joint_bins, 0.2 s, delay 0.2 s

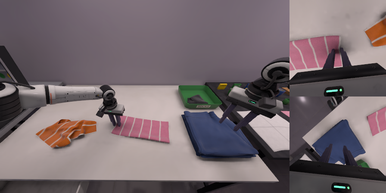R joints 97 74 -92 108 -86 94 -101, 411 -382 1002, 0 0 -100, 71 70 0, 46. L joints 90 29 -115 79 -85 66 -139, 524 182 834, 0 0 -100, 14 99 0, 24. Torso joints 399. Base. Head 0 40. Camera 155 0 1378, 77 0 -64, 0 -100 0

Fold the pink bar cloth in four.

128 128 128 128 128 128 128 91 128 128 128 128 128 128 128 27 128 128 128 128 128 128
